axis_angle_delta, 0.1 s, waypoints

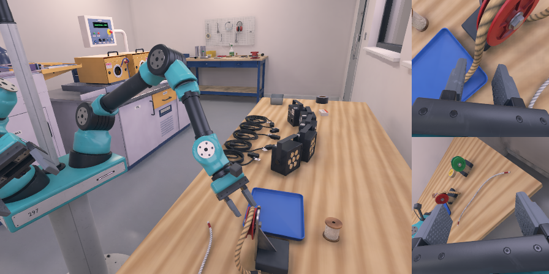R 564 -251 1087, 87 2 -49, -26 -84 -48, 94. L 817 138 887, 71 -13 -69, -50 -79 -36, 40. Camera 1064 -360 1329, -55 74 -38, 81 58 -4

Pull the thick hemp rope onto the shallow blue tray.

right position: 0.0 0.0 0.0
left position: 0.7 -0.1 -1.0; rotation: 0.23 -0.53 0.82 0.4
